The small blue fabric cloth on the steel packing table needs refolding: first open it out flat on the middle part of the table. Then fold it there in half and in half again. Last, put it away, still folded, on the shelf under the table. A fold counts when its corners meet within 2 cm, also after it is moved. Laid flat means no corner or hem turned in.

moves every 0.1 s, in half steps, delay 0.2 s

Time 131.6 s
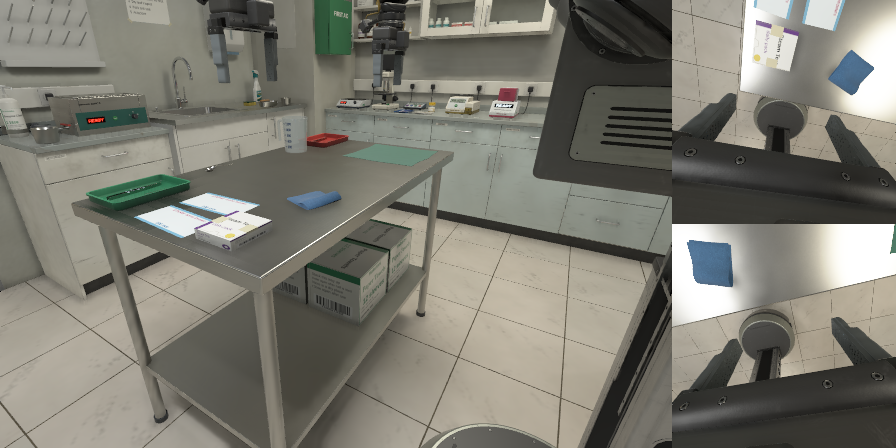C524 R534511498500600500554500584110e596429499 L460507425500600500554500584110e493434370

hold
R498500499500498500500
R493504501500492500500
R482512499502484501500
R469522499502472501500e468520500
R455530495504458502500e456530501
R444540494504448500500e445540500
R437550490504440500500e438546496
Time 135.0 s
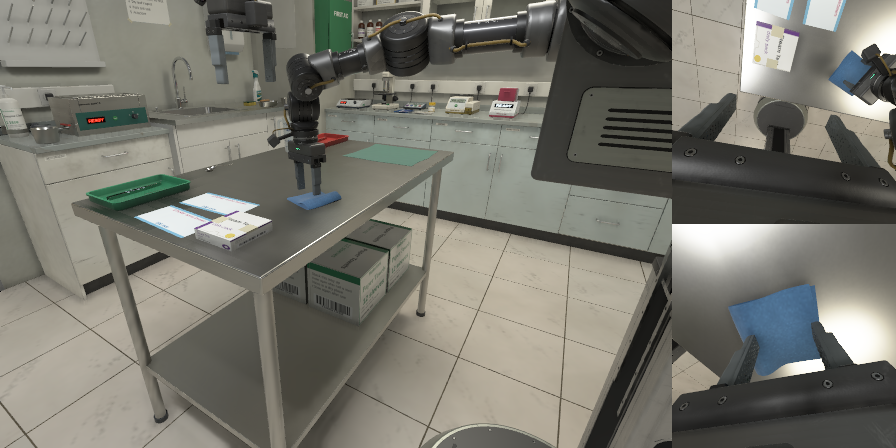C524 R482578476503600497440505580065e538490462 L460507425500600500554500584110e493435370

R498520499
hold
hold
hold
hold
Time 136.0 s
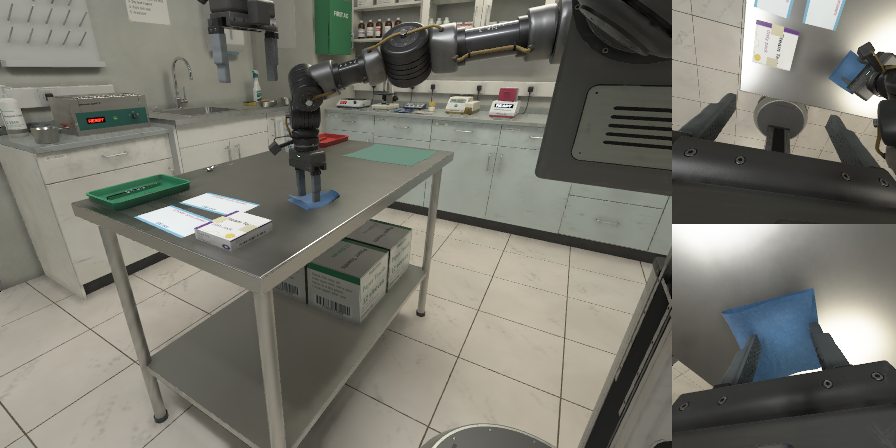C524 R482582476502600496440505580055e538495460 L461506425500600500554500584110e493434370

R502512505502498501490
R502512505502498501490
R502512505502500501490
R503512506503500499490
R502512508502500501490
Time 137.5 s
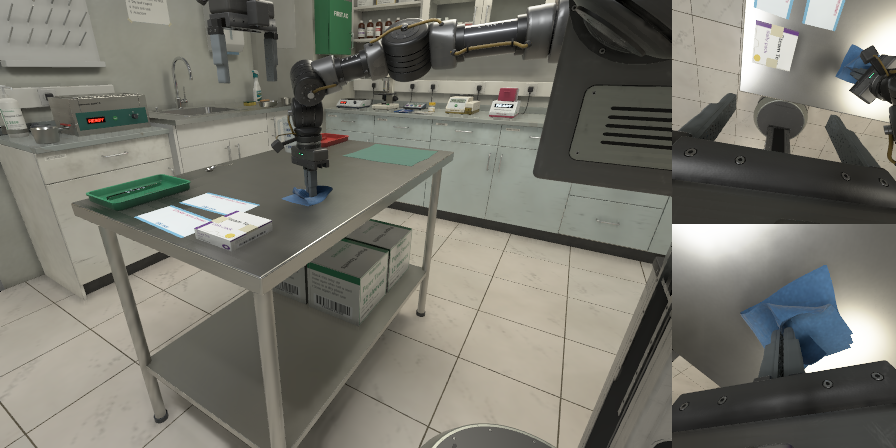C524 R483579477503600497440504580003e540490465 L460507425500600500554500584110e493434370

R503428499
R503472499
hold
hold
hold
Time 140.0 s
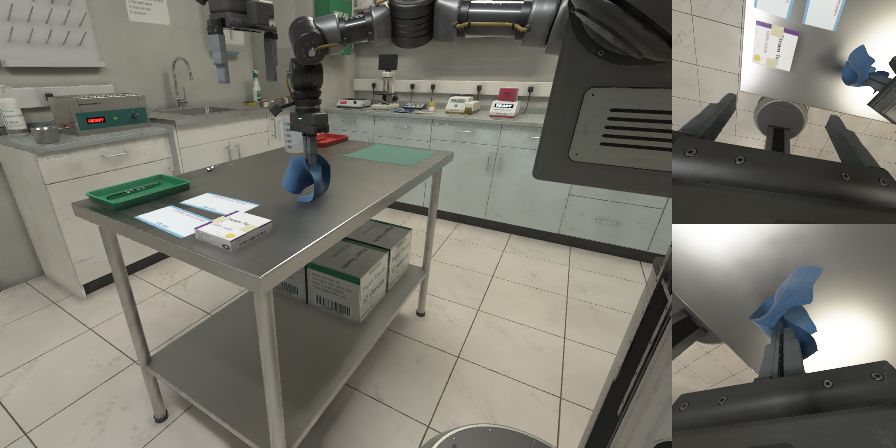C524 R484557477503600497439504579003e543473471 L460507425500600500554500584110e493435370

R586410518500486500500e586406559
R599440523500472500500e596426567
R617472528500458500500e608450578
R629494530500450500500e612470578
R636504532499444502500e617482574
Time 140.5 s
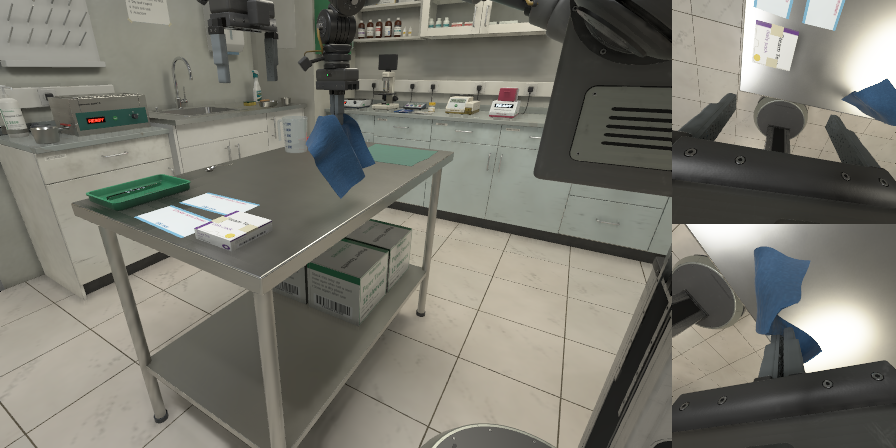C524 R504533483501600498433502574003e563448488 L460506425500600500554500584110e493434370

R637506533499442502500e622492570
R634506531500442500500e621500562
R630512529502446501500e618508551
R617532524502456501500
R598562517500468500500
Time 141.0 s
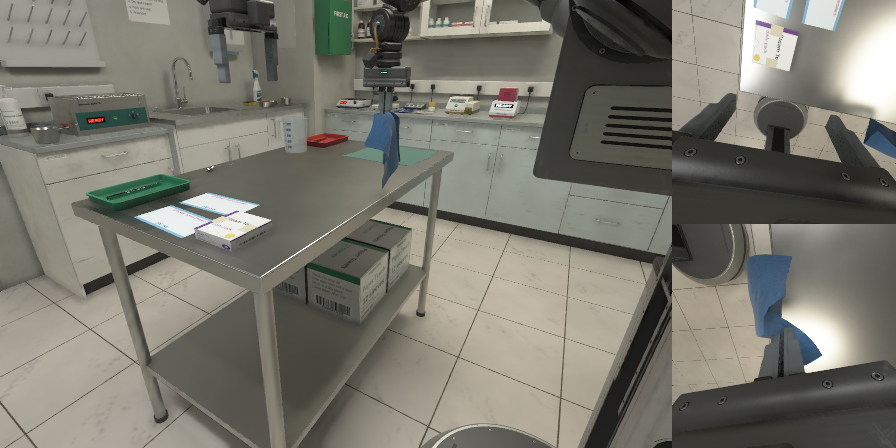C524 R536533491500600499407500537002e592443507 L460506425500600500554500584110e493434370

R575592509
R558616502499494497500
R537626500e504592530
R523630504e495602525
R504632509e489610519
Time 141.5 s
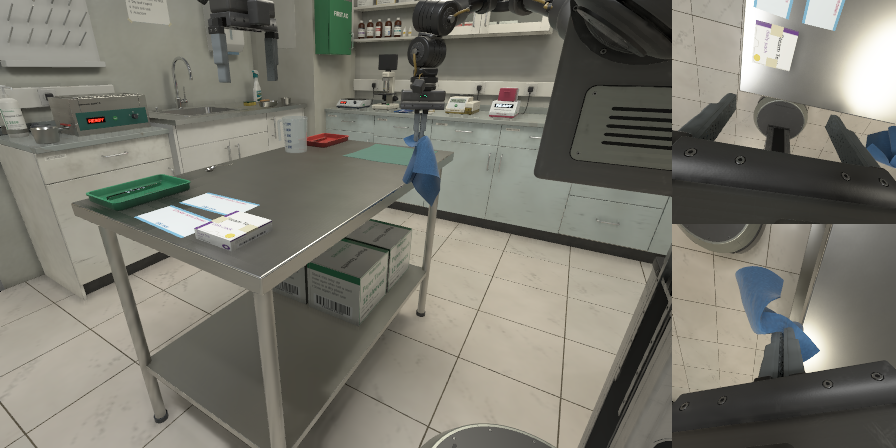C524 R558549495500600499401500514002e609454516 L461506425500600500554500584110e493434370

R488624514
R464582524
R444534535
R432506540
R431500542
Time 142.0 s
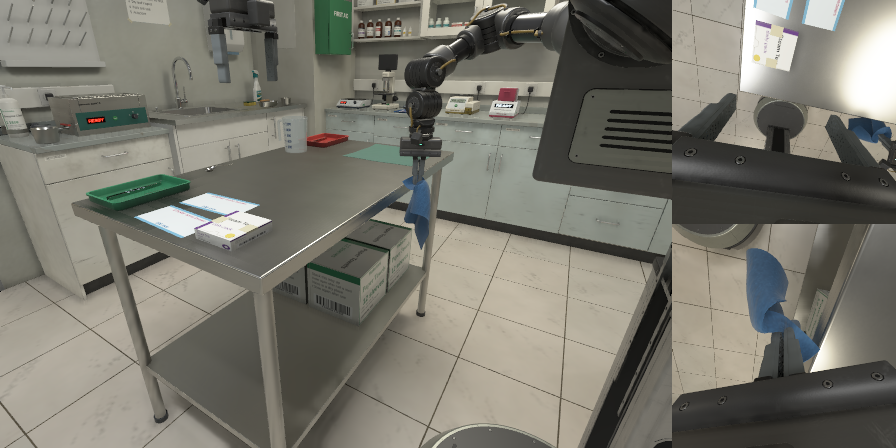C524 R558579498501600499401501514002e604477520 L460506425500600500554500584110e494435370

R432500545
R433502547501500503500
R426502551507500508500e454500484
R419500556511500513500 Le498496499
R409498562517500519500
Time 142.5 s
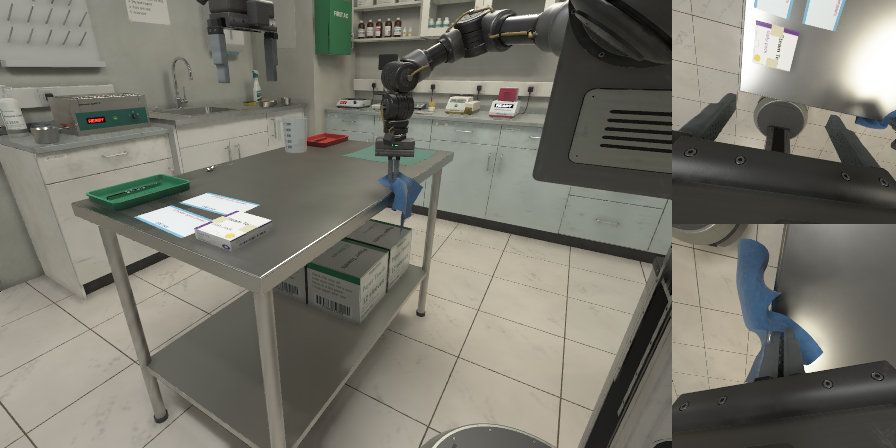C524 R541580508500600499401500514002e593479516 L460507425500600500554500584110e494435370

R409502566519500520500
R408498568518500521500
R407498570518500521500e456510480
R405498569520500522500
R406496567520500522500
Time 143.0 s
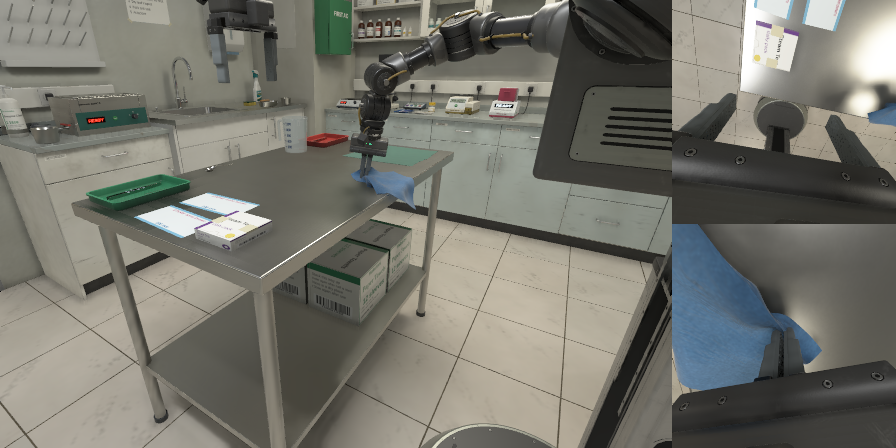C524 R520581523487599511402485513002e583482512 L460506425500600500554500584110e493434370

R412500561518500521500
R417504559516500520500
R435514547511500513500
R453522531
R473518515
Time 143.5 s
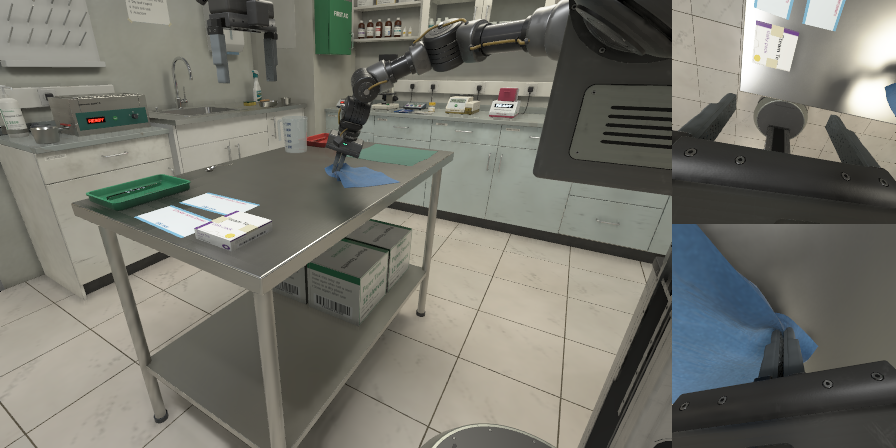C524 R498581539470592524406467510002e571488505 L460507425500600500554500584110e493434370

hold
hold
R501518503
hold
hold
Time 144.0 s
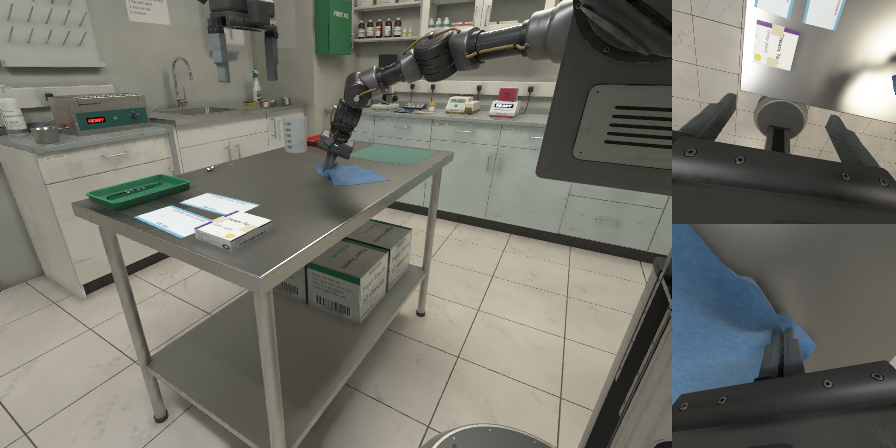C524 R491581543467591527407464509002e565493499 L461506424500600500554500584110e493434370

R503518499501500498522
R504518500500500500540
R505516498500500500540
R508518498499500497540
R511524497497500496540
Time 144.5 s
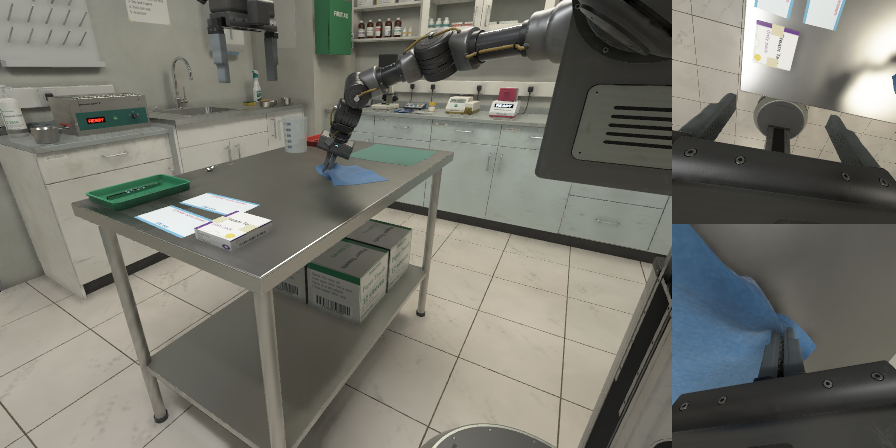C524 R491581543467590527407463508008e565493500 L461506424500600500554500584110e493434370

R511528497497500496533
hold
R512528500
R513500501
R516460500498502499540
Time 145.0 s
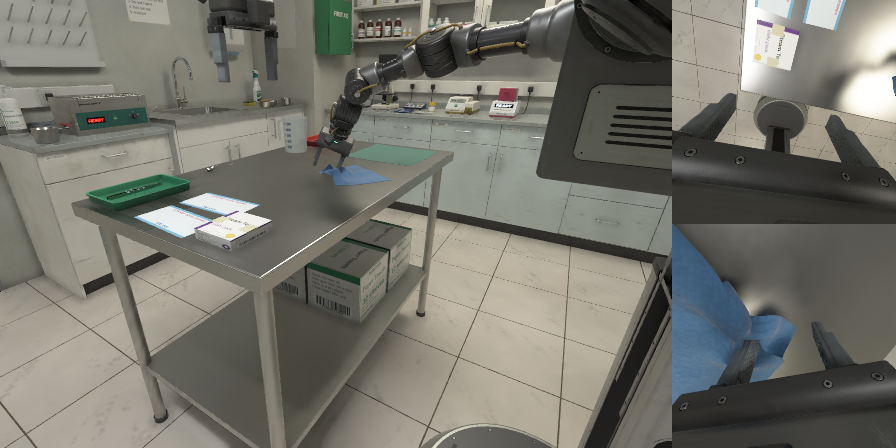C524 R491578542467590527407464508068e566491500 L461506424500600500554500584110e493434370

R531424497494510499540
R553402486487520495500e546416532
R579402477481526489500e548420529
R590408474478530486500e553424525
R594414474476532485500e556430522 L500500500
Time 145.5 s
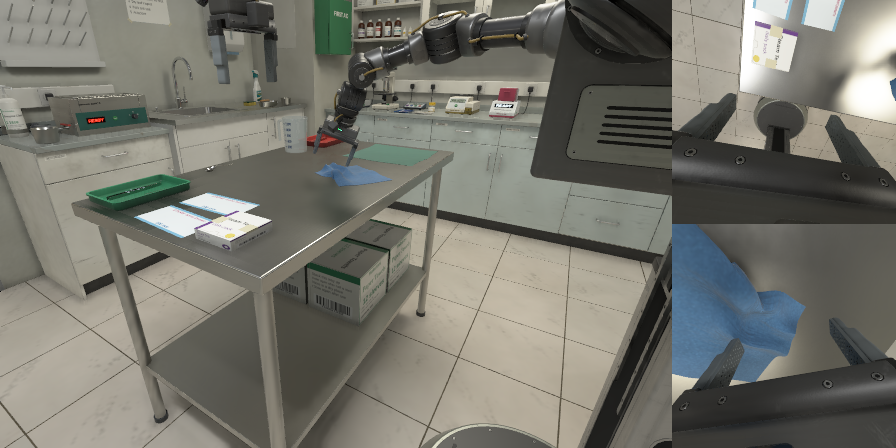C524 R498567542471592525407467516109e573480506 L460507426500600500554500584110e493434370

R596416475476534485500
R597414474476534485500
R592416473478532486500 L501500498
R561444481485522490500e530460503
R528474490e510476499 L499500497
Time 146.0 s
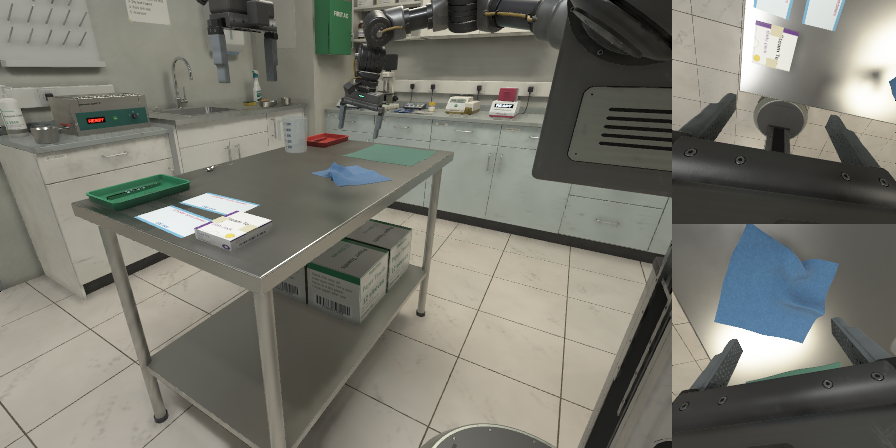C524 R520546536487598513412482545109e586463511 L460507425500600500554500584110e494434370

hold
hold
R499502502498500499500
hold
hold
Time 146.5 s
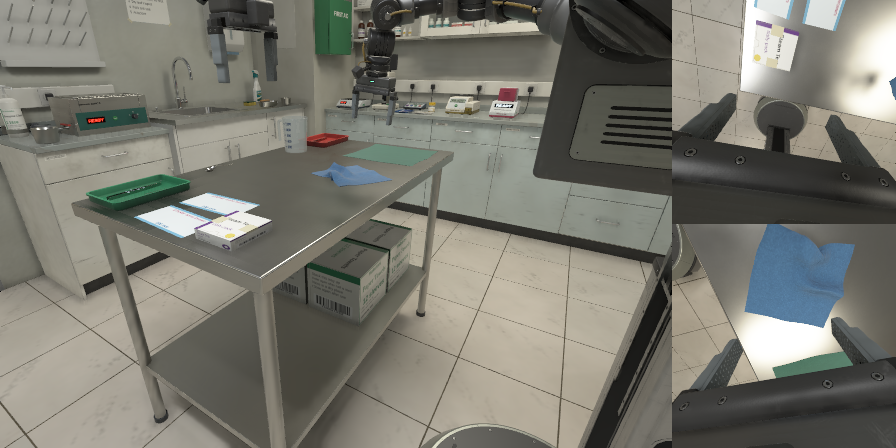C524 R528538533493599508416490554109e591458512 L460507425500600500554500584110e493434370

hold
hold
R497546514496518498490
R493592528493538496500
R493622537491548495500
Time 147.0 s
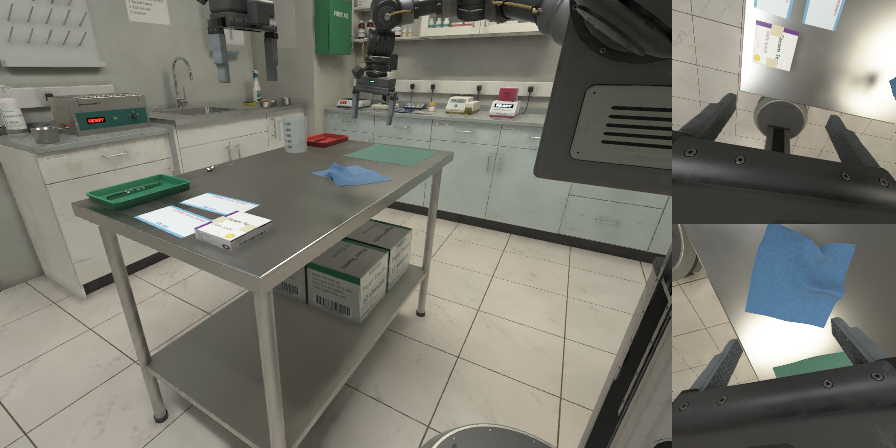C524 R528538533493599507416490554109e590458512 L460506425500600500554500584110e493434370

R490620538491550495500
R493614533491548495500
R494604527493542496500
R497588519496526498500
R499570511
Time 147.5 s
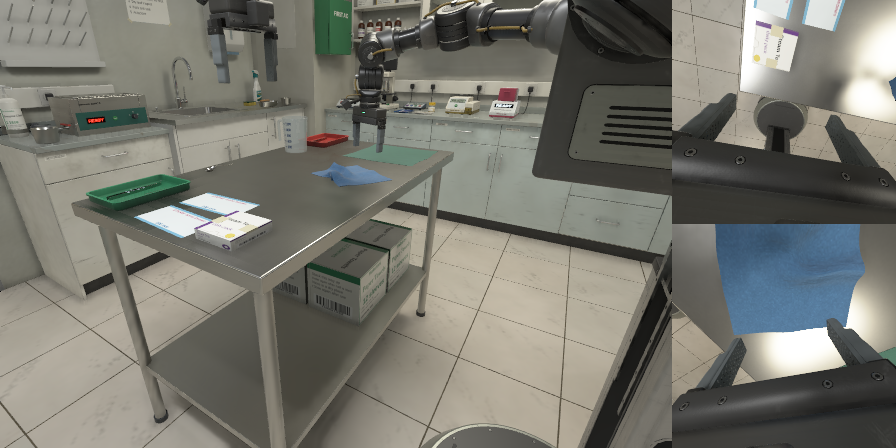C524 R526564541499600501441498581099e577477509 L460507425500600500554500584110e493434370

R499560506500502500500
R499552502500496500500e485536485
R499534497500472500500e502512496
R502512496502444501500e516492513
R506510489500426500500
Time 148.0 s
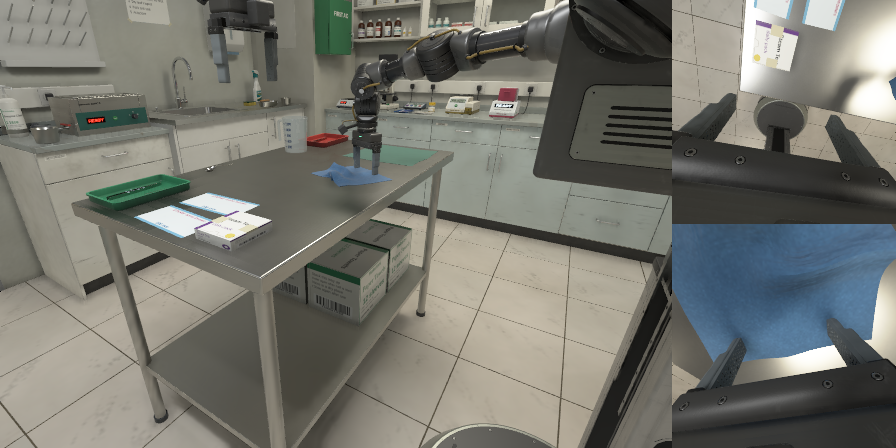C524 R525582544500600499450501587099e567494501 L460506425500600500554500584110e493434370

R509510489500422500500e524492518
R510508485500420500500e529488523
R513508480500420500500
R515508474500420500500
R517508468498420499500e536482522
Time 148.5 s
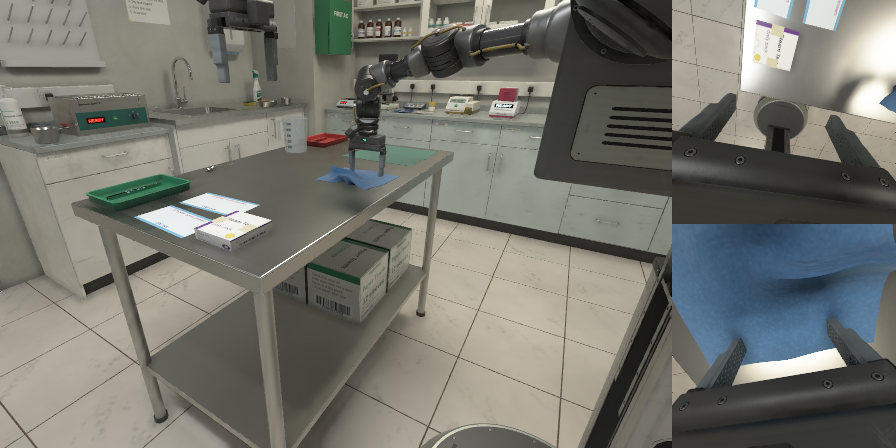C524 R526583542500600500412500548099e572490505 L460506425500600500554500584110e493434370

R519508465498422499500e538484523 Le500502500
R522508460498420499500e540492522
R524508456500422500500e540486522 Le496494498
R528508449500420500500
R531508444498422499500
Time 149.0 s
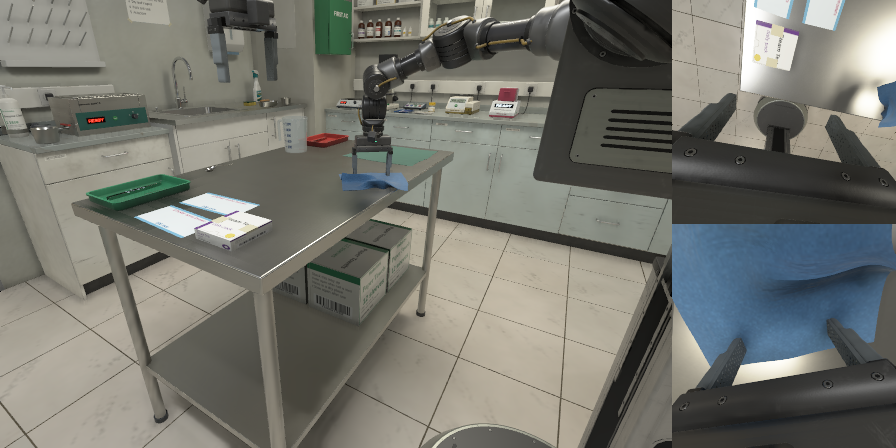C524 R530583534500600500401500484099e580485511 L460506425500600500554500584110e494435370

R533508440498422499500e537494516
R534508434498426499500
R536508431498434499500
R539508426498458499500
R539508430498482499500
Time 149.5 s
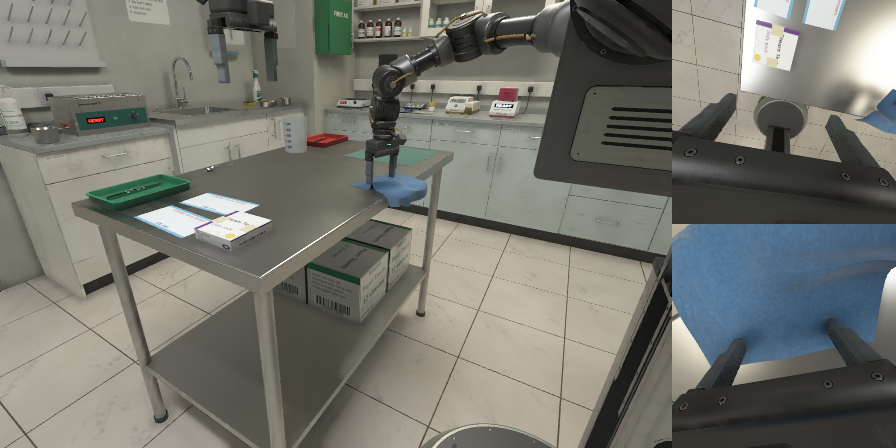C524 R537583521499600501431500427099e590481515 L460506425500600500554500584110e493434370

R528508449
hold
hold
hold
hold
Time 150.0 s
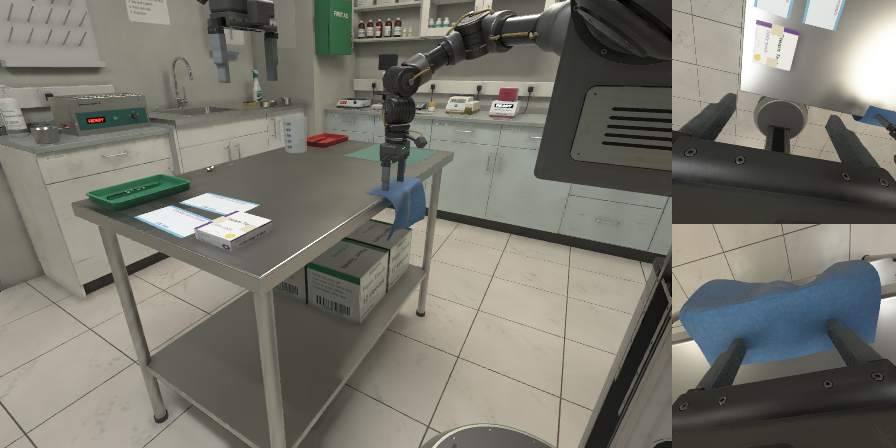C524 R544583508499600500446500416099e594480517 L461506425500600500554500584110e493434370

hold
hold
hold
hold
hold
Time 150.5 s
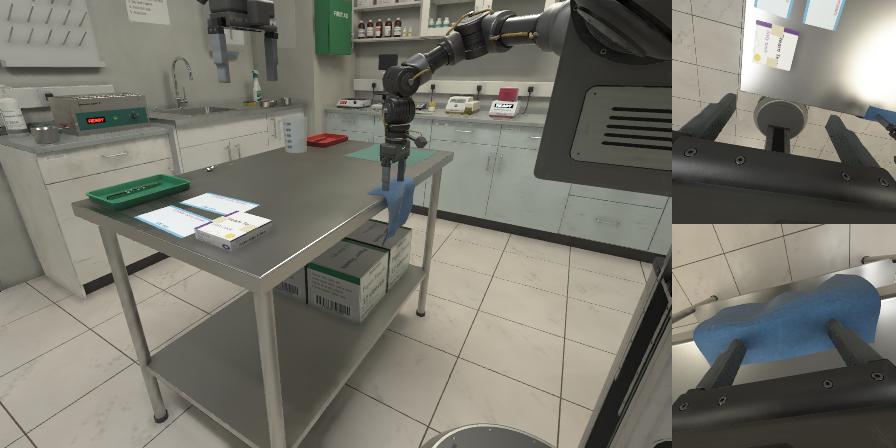C524 R544583508500600500446500416099e594480517 L460506425500600500554500584110e493434370

hold
hold
R471508520
R438508541
R413508557
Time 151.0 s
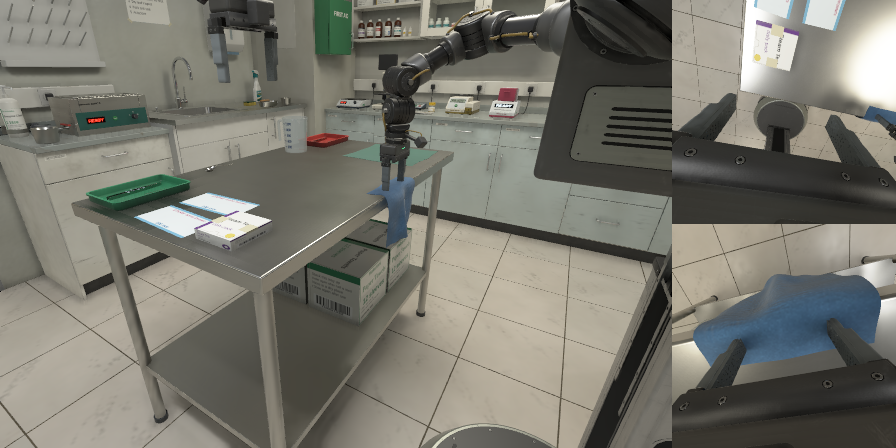C524 R544583508500600500446500416099e594480517 L460506425500600500554500584110e493434370

R412508556
R413508557
R413508559
R409508562503500504500
R403510563506500510500
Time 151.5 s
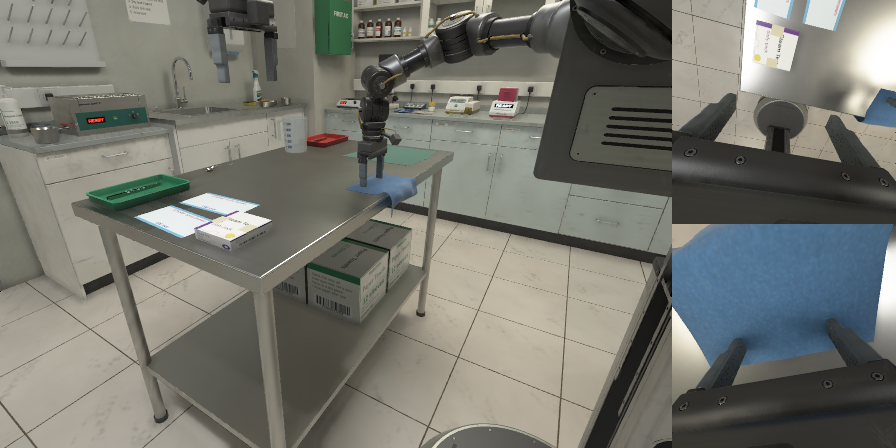C524 R526583519500600500446500416099e579483510 L460506425500600500554500584110e493434370

R403506563513498521500
R407506561521498532500
R412506561526500540500
R421500557526500540500
R449472538519500529500
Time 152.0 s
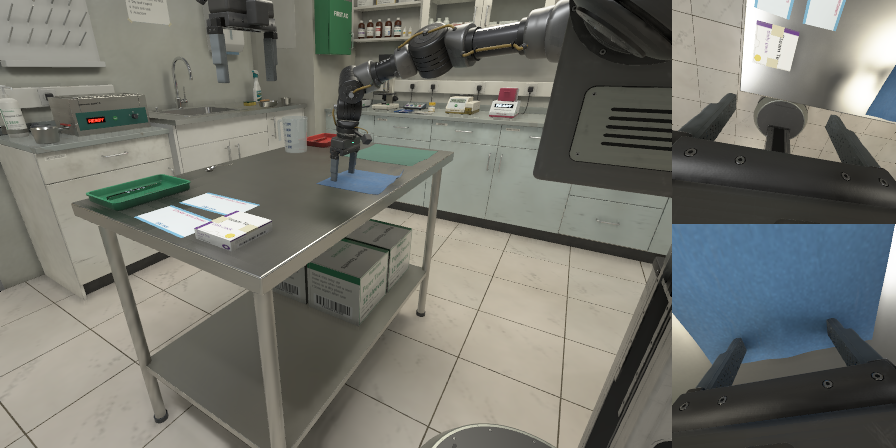C524 R503582533489599507446500416099e561491496 L460506424500600500554500584110e493434370

R477440517508500514510
R506410501503500504500
R527406488499500497500
R544404483499502493500
R555408480497502489500
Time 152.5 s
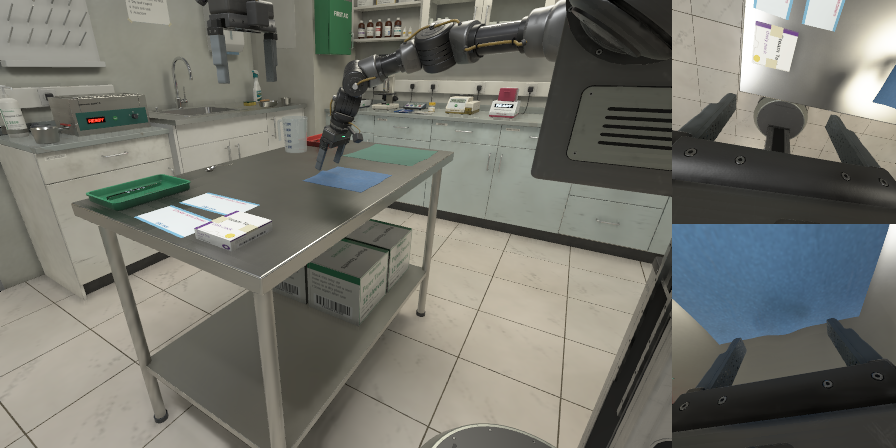C524 R493573541471594519446500416099e567486502 L460507425500600500554500584110e493434370

R560410478497500489500
R562408479497500489500
R563408478497500489500
R558412477495500488500
R541442484
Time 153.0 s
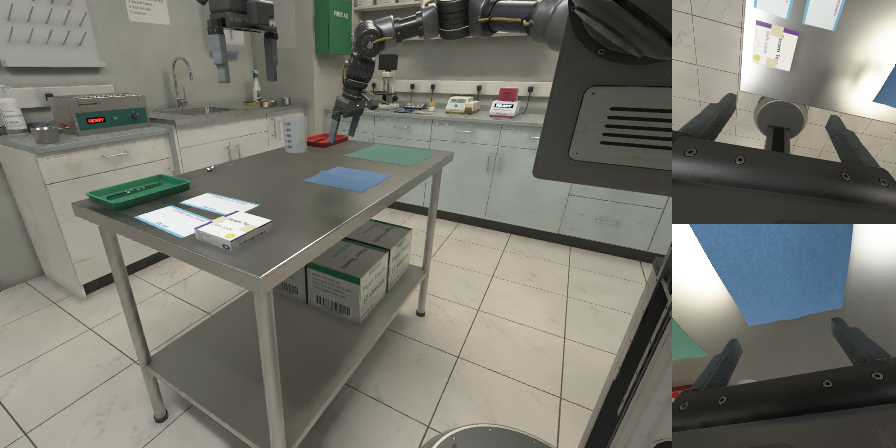C524 R506550536477596518446503416109e580467509 L460507425500600500554500584110e493434370

R517474494
hold
hold
hold
R501500498
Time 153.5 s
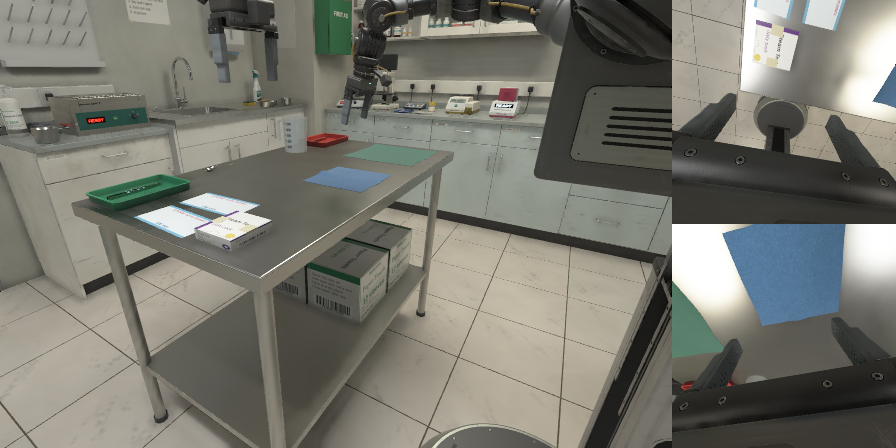C524 R514538533482597516446504416109e585459510 L460506425500600500554500584110e493434370

hold
R501500498
R501500498
hold
hold
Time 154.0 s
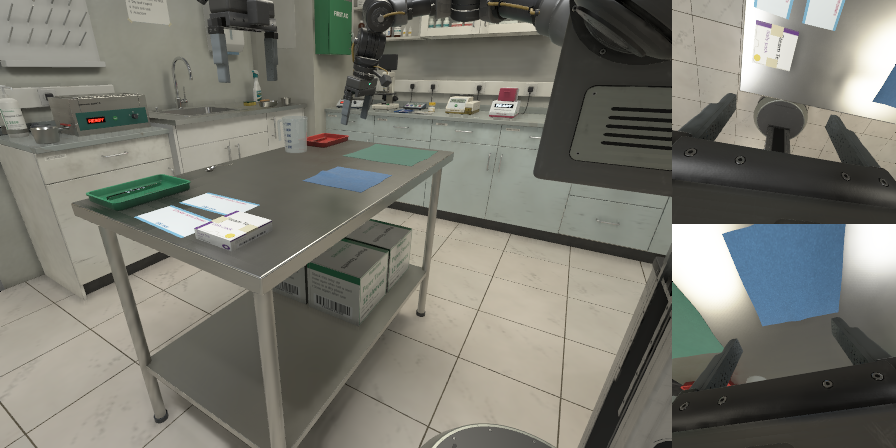C524 R514538533482597516446504416109e585459510 L460506425500600500554500584110e493434370

hold
R500522496496532500460
R499546493489562499500
R498562492487578499500
R496560491487578499500
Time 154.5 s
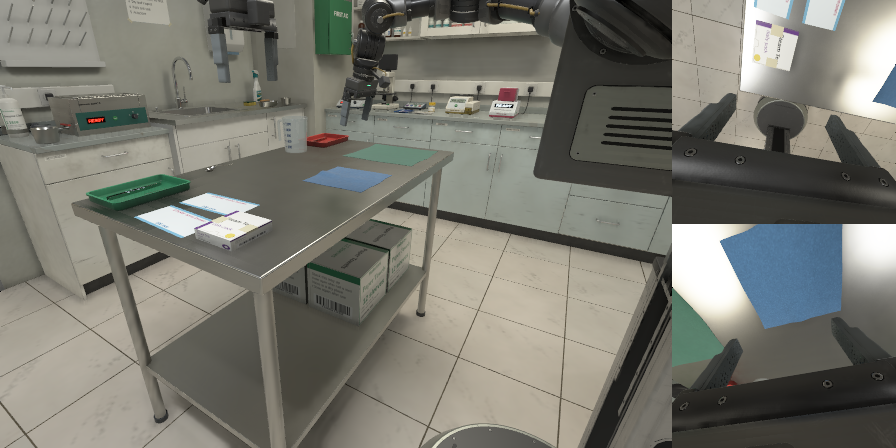C524 R514541533484597516435502424109e585459510 L461506425500600500554500584110e493434370

R499562490487580499500e460540485
R499560490487580499500e456538480
R500560491487580499500e462540481
R499558490487580499500e466550483
R497558489487580499500
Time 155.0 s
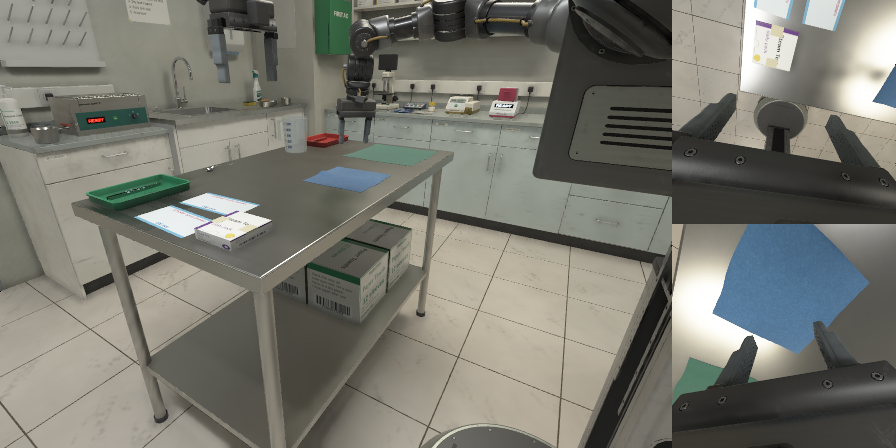C524 R514556531495599512402497482069e575470506 L460506425500600500554500584110e493434370

R497560489487578499500
R499560490487570499500e470548479
R498556492491558500500
R498552495496536500500
R500552496
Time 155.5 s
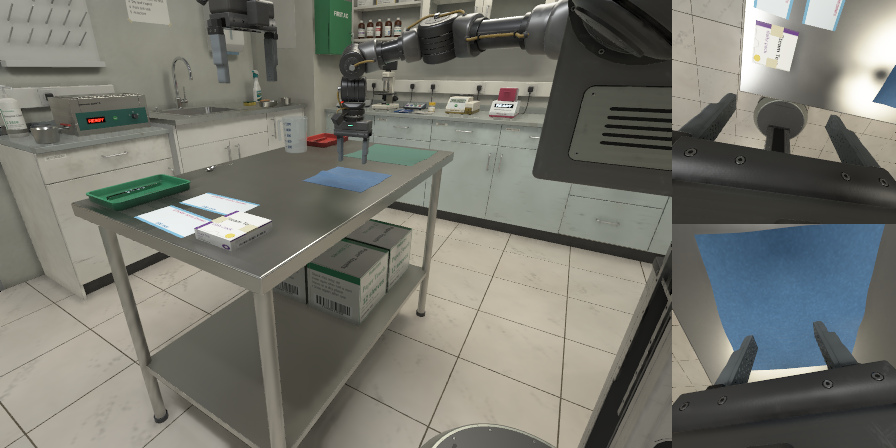C524 R513571528500600501411499545069e566483501 L460507425500600500554500584110e493434370

R502552501
R504548497
R525532484
R548512467
R567508457
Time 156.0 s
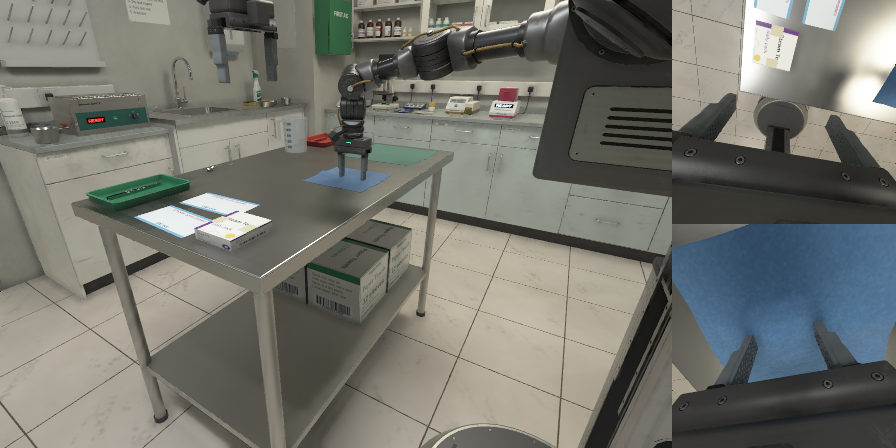C524 R513583527500600500416500554069e563493498 L460507425500600500554500584110e493434370

R570508456
R569508458
R564508458
R547508469
R526502482e524490511
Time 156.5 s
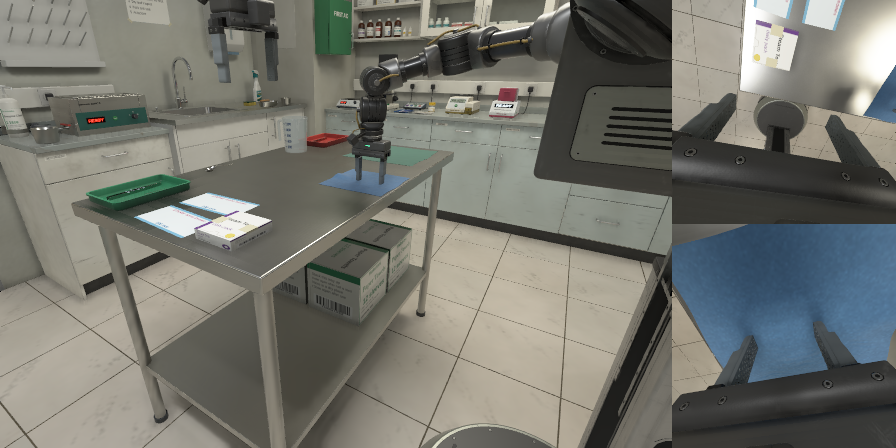C524 R529583518500600500416500554069e582491512 L461506425500600500554500584110e493434370

R512474495e512470507
R505444498501500503500e520456509
R513434493513500521500e567460528
R525446484526500540500
R539458476535498556500
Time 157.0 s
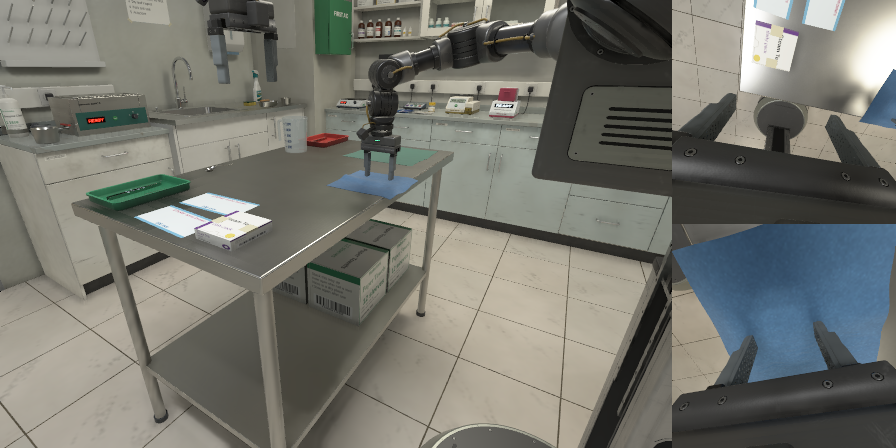C524 R533577514499600501416498554069e590486515 L460507425500600500554500584110e493434370

R543458471540498563500
R544470470537500557500
R540488469528500545500
R537504470520500534500
R535510469519498529500
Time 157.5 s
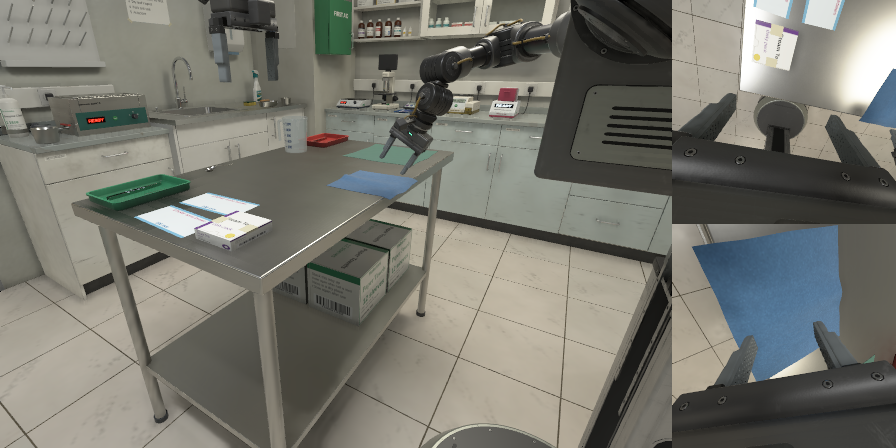C524 R543567509455585529429447546069e619486522 L461506425500600500554500584110e493434370

R534510471517498528500
R530510475512498523500
R526508487509500516500e588560473
R513506484508498514500
R513508489509500512500
